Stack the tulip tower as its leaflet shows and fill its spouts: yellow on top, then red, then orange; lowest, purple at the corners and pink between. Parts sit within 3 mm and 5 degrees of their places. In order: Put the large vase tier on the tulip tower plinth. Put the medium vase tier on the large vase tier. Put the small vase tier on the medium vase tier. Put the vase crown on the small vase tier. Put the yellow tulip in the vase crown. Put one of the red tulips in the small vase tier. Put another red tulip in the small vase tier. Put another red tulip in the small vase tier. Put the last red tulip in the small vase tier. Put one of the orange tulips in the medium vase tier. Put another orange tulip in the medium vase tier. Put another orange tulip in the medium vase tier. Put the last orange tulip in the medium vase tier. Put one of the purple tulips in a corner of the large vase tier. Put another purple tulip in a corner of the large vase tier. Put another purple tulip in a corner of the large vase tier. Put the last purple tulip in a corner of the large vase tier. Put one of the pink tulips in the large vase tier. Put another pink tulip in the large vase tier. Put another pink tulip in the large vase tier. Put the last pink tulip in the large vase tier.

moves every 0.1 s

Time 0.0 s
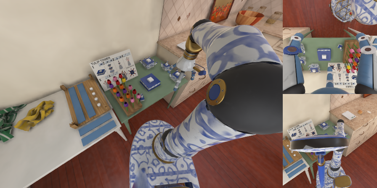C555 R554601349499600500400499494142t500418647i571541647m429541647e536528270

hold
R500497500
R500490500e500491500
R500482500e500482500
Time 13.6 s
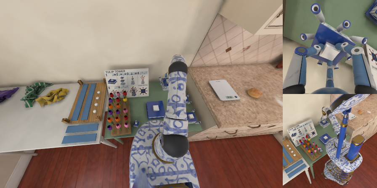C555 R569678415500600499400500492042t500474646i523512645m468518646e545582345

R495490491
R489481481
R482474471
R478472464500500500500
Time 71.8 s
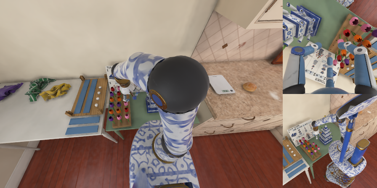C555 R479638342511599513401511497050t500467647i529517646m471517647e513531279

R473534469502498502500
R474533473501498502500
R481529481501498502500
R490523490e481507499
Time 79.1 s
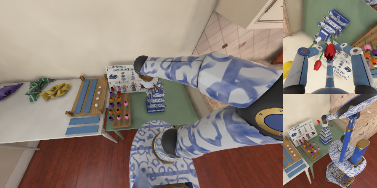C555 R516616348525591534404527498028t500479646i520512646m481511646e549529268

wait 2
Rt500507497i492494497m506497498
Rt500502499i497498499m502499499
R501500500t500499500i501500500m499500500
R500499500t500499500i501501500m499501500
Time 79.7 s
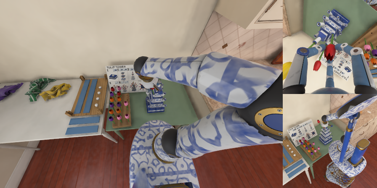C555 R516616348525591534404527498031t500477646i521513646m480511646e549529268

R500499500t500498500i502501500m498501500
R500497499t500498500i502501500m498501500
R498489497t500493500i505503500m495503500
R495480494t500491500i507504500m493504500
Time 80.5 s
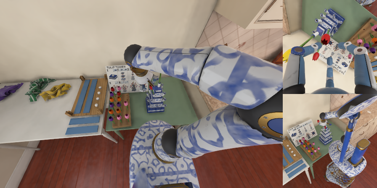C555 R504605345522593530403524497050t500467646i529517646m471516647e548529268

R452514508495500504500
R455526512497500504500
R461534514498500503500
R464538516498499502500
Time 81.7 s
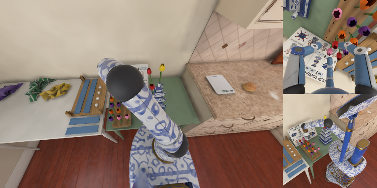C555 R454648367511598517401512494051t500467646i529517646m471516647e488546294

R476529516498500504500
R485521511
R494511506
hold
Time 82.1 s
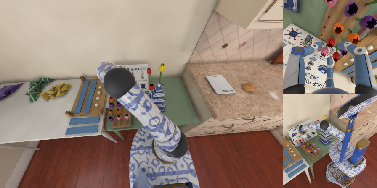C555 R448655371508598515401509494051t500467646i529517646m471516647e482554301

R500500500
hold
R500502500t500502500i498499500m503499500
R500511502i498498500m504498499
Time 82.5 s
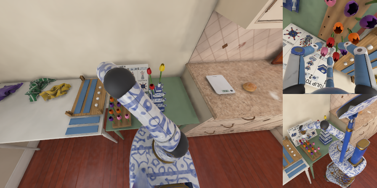C555 R448656371508598516401509494048t500468646i528516646m472516647e482554301

R500520503t500506498i493496498m508496497
R500525504500500501500t500501500i500499500m501499500
R501526504t500503499i496498499m504498499e491513507
R501522504t500499501i501501501m497501501
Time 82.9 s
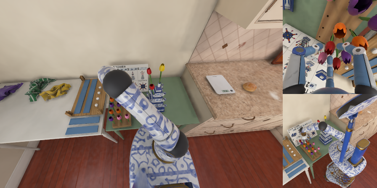C555 R448667372507599515401508494040t500471646i524514646m477513645e479559304

R501517503t500501500i498499500m502499500
R501510501t500499501i502501501m497502501
Rm498501501
hold
hold
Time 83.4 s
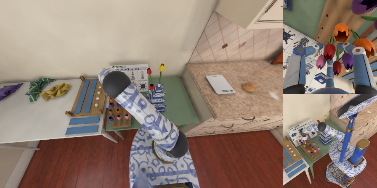C555 R449671373507598516401508494043t500470647i526515646m474515647e478562306

Rt500505500i495497500m505497500
R500499500t500511500i490494500m510495500
R500498500t500512500i490494500m511494500
Rt500509500i492496500
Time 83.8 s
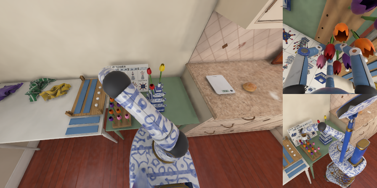C555 R449670373507598516401508494029t500478648i520512648m481512648e478562305

R501498500t500502498i496497497m503498497
R501497500t500504496i492494494m507495494
R500491500t500506496i491493494m508495494
R500483500i492495496
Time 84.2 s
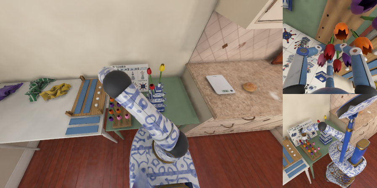C555 R449667373507598516401508494029t500477646i520511646m481510646e479561305

R500474500m507497497
R500469500
R500473500
R500480500t500507497i491494496m508496497
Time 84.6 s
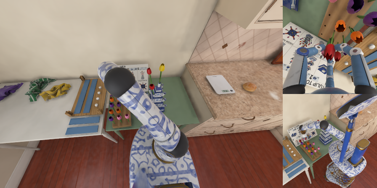C555 R449656373507598516400508494029t500477646i520511646m481511646e482556302

R500490500
hold
hold
hold
hold
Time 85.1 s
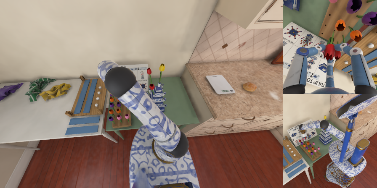C555 R449654373507598516401508494029t500477646i520511646m481511646e483555302

R507492504499502500500
R514482509499503500500
R523473514498504501500
R530467518498506501500
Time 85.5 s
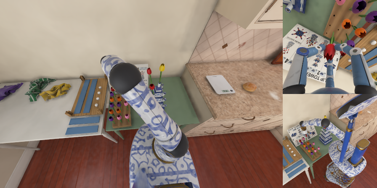C555 R456646377507599513400507499029t500477646i520511646m481511646e487552303

R533465520497507501500
R533465521497507501500t500508497i490493495m508495497
R534465521497507501500e515495508
R536465520498507501500e514497508
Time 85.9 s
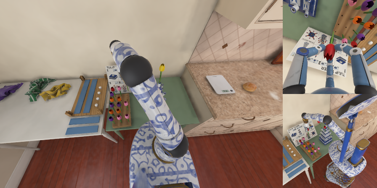C555 R470630386506599509401505509028t500477646i520511646m481511646e495548306

R537467518497506501500e515498509
R538469518497506501500e516498512
R540471517498507500500e517498512
R542473515498506500500e517500512
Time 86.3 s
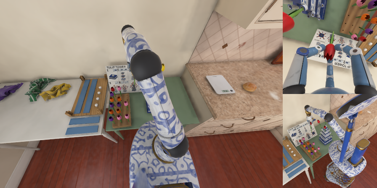C555 R487617393505600505402505518028t500477646i520511646m481511646e502547311

R545476513497506501500e517500511
R547479511497506501500e518500511
R549481507498506501500e519499509
R549482503498507501500e519498506
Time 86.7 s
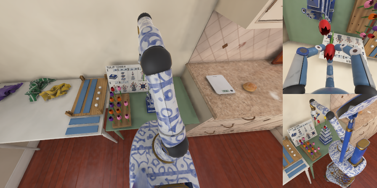C555 R508608397503600501404503527028t500477646i520511646m481511646e510547315

R548482499497507501500
R549482497497508501500
R549482494496509501500
R548481491496509501500
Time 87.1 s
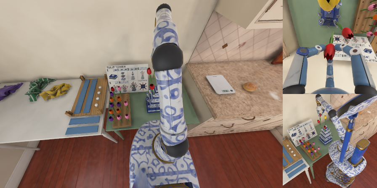C555 R529600395501600495408503539028t500477646i520511646m481511646e519546317

R548482488496509501500
R547485487496509501500
R541491487496509501500
R533498489497507501500
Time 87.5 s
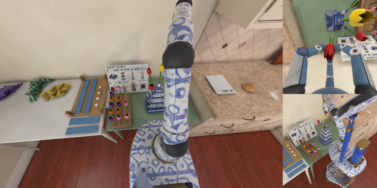C555 R547595389498599490414503550028t500477646i520511646m481511646e527545317

R519505492498504500500
R507509494499502500500i491492496
R500510497
R499508498
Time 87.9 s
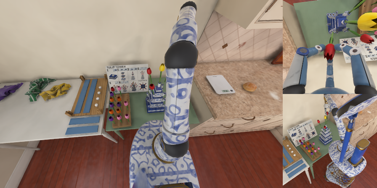C555 R551599387497599489415503553028t500477646i520511646m482511646e529544316

R499508499
R498507499
R499504499
hold
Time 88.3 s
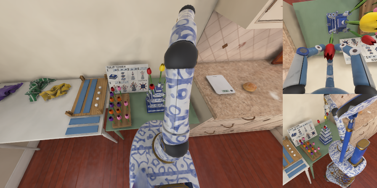C555 R550601386497599489415503553028t500477646i520511646m482511646e528543315

R500500500
hold
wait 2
R498501501499500501500
R496502502498500503500
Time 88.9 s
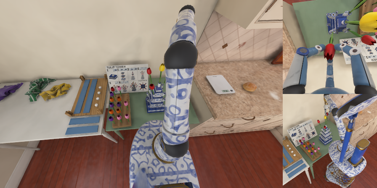C555 R550601387497599489415503553028t500477646i520511646m482511646e528544316

R496505503
R498507501
R499508500i490493495m507495497e496501502
R499510501
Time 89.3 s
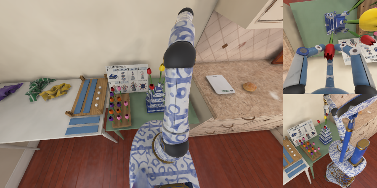C555 R549604387495599487415502553028t500477646i520511646m482511646e528545318

R499513501499500501500
R500515499498500502500
R501518499498500502500
R500520499498500502500
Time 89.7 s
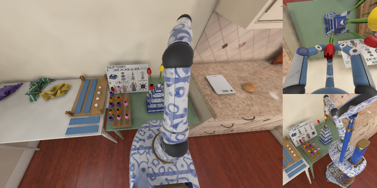C555 R549611387493599485415502553028t500477646i520511646m482511646e528546319

R499517499
R500512499499500501500
R500506499
hold
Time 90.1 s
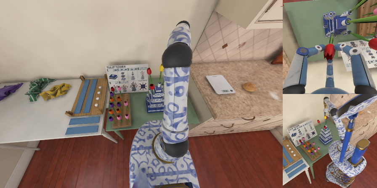C555 R548616387491598483415501553028t500477646i520511646m481511646e528547321

hold
Rt500506498i493495497m505496498
R499500500t500502499i498498499m502499499
Rt500499500i501500500m499500500
R500499500t500499500i501501500m499501500
Rt500498500i501501500m498501500
R501497500t500498500i502501500m498501500
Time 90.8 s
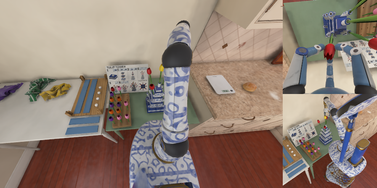C555 R548616387491598483415501553032t500475646i521512646m480511646e528547321

R501488502t500495500i505502500m494503500
R502479504t500493500i507504500m492505500
R499477504t500494500
R493478505501500500500t500496500
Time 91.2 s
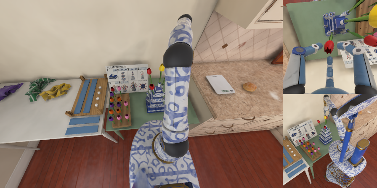C555 R549609388491598483415501553047t500468646i527515646m473516646e529548321

R477477506502500499500
R461477507504500499500i501501500
R451480506505499498500
R448485505505499498500e477497491
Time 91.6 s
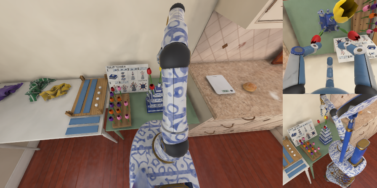C555 R534599391493599489415500552050t500467646i529517646m471517646e524546319

R446494504505500498500
R444503502506500498500
R445511499506499498500
R447516498506499498500
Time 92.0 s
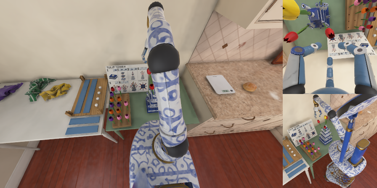C555 R510600392497600497414499552051t500467646i529517646m471517646e514544313

R448519497506499499500
R449521497506499499500
R450524496506499498500e476503489
R450526495505499498500
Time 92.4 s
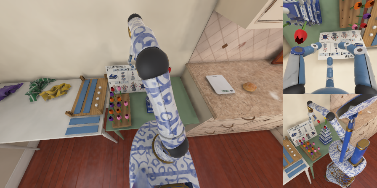C555 R488609392500600505414498550051t500467646i529517646m471517646e504545309

R451527494505499498500
R452527495505499499500
R453529494505500499500
R454530494505500499500
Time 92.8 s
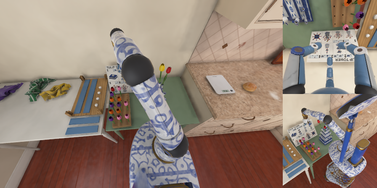C555 R467621389503599512413497550051t500467646i529517646m471517646e494549307

R455531492504499499500
R456533492503499500500
R458535491502500500500e473521498
R460537490
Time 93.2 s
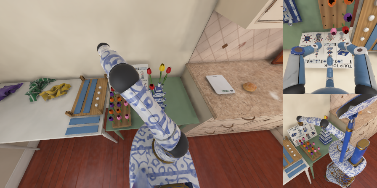C555 R448636386505599516413496549051t500467646i529517646m471517646e483557306

R463539490
R467539491
R475532494
R484524496
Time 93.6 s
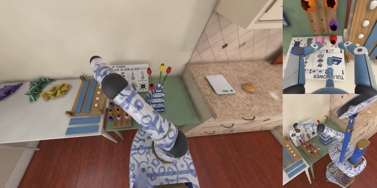C555 R434652382505599516413497549051t500467646i529517646m471517646e475567307

R493513499
hold
hold
hold
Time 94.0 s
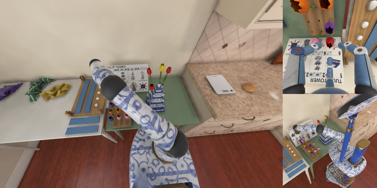C555 R432656382505599516413496549051t500467646i529517646m471517646e473569308

R500510501501500500500
R500521502t500504499i495497499m505497499
R500526503t500502500i499499500m501499500
R500526504i498499500m502499500
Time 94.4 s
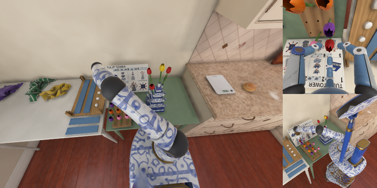C555 R432663383505598517413496549045t500469646i527515646m474515646e472573309

R500523503t500504499i495497499m505497499
R501518503t500501500i499500500m501500500
R502509502t500504499i495497499m505498499
R501503501t500499501i502501501m498501501
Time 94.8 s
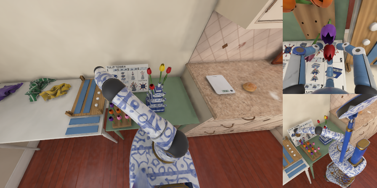C555 R432671384505598517413496549040t500471646i524514646m476514646e471577311

Ri502501501
hold
R500499500t500502500i498499500m502499500
Rt500508500i493496500m507496500
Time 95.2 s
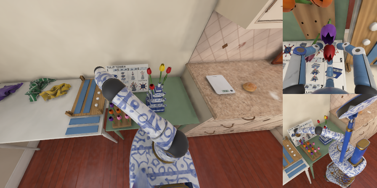C555 R432671384505598517413495549040t500472647i524514646m476514646e471577311

R500498500t500512500i490494500m510494500
Rt500512500i490494500m510494500
R500498500t500501499i498499499m502499499
Rt500503497i494496496m506496496
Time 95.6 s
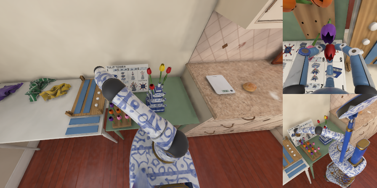C555 R432670384505598517413495549030t500477647i520512648m480512648e471576311

R500497500t500506495i490494493m510494493
R501490500t500508496m511494494
R501482500m510495495
R500474500t500507497
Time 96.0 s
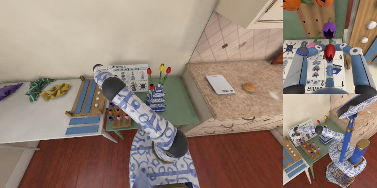C555 R432665384504598517413495549029t500478646i520511646m480511646e472574311

R500469500i490495496e503489494
R501473500
R500481500
R500490500
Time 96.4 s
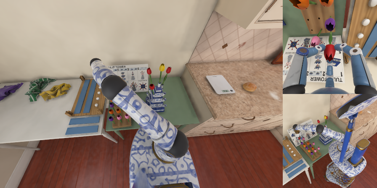C555 R432655384504598517413495549029t500478646i520511646m481511646e473570309

hold
hold
hold
R501486499500501501500
R503470497500503501500
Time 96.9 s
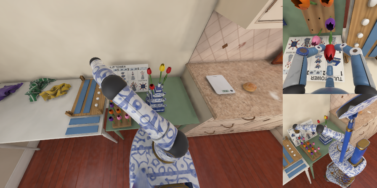C555 R433652384504598517413495549029t500478646i520511646m481511646e474569308

R507457491501504502500
R512452485500505502500
R519454478500505502500
R525459473500505501500
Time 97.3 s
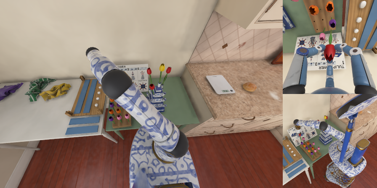C555 R437633378502598518417492555029t500478646i520511646m481511646e481556300

R529465468500504501500
R531470464500504501500e530466466
R533476461499503500500e534469466
R535480460499503500500e540471469
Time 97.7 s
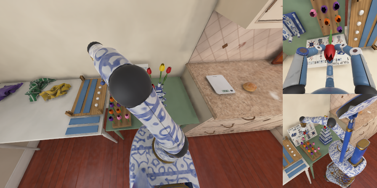C555 R450620363500598519420489559029t500478646i520511646m481511646e495540286

R537482461499503500500
R538483462499503500500
R539483464499504500500
R540483465500504500500
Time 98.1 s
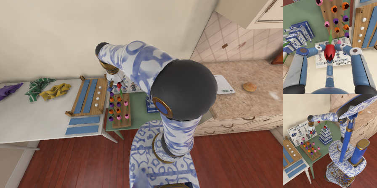C555 R466612347500598519423488563028t500478646i520511646m481511646e518530275

R542483467500505501500
R544483469499505501500
R546483471499506501500
R547483474500506501500
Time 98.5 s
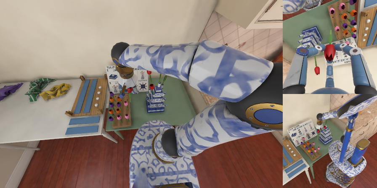C555 R485605333498598519428485568028t500478646i520511646m481511646e549530271

R549483477500507501500e562517488
R550484480499508501500
R551484487499508502500
R553485493500508502500e542524478
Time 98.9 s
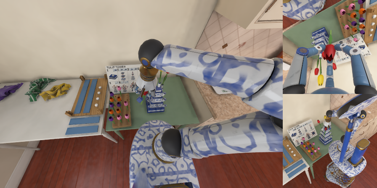C555 R506598325496598520436482575028t500478646i520511646m481511646e574538264

R554486501500508502500e535524480
R554488509500509502500t500506498i489496496e526521482
R551490518500509501500e517515487
R549492525500508501500e510509493
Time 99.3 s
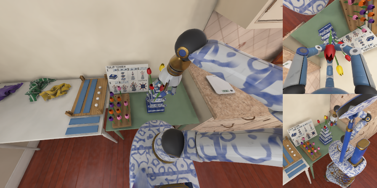C555 R528593328494598521447479582029t500478646i520511646m480511646e587548256

R547494531500508501500e506505499
R545497534500508502500
R540502534501507502500
R534507531501506501500
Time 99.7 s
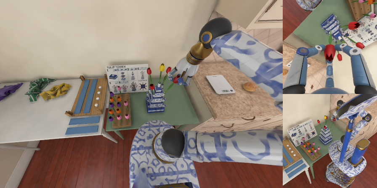C555 R547592341492597521456477587028t500478646i519511646m480511646e589550257

R521511521501504500500e503501507
R509513512501503499500e503502504
R502512506
R499509503
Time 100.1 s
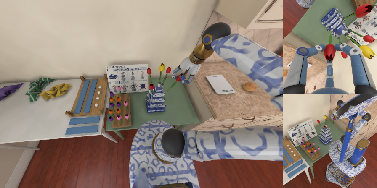C555 R553597348492597522460477589028t500478646i519511646m480511646e590550260

R498508502501500500500m510496496
R498508501
hold
R500501500
